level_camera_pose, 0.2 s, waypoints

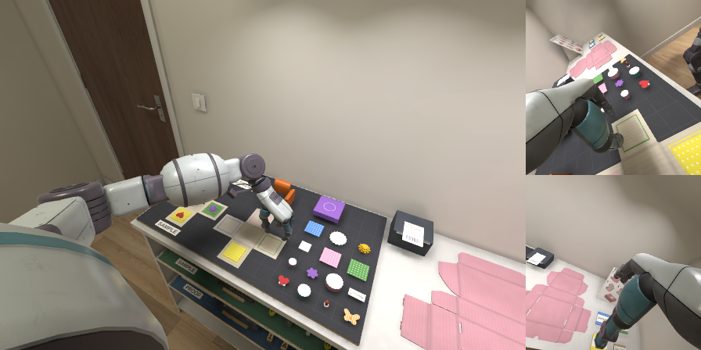R 695 188 64, 0 100 0, 63 0 77, 119, tips 21 -14 152, 30 130 154, 6 130 155. L 46 657 541, 0 100 -1, -87 0 50, 25, tips 22 -27 153, 22 -89 155, 9 -54 92. Base. Head 39 37. Camera 723, 0 60 80, 100 0 0
R674547266500600500563500577119t500500500i500500500m500500500 L511664385500600499413500550025t500500500i500500500m500500500 B500500500 E500500

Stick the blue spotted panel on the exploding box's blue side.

L524664390500600500413500550025t500501500 B499500500 E497500
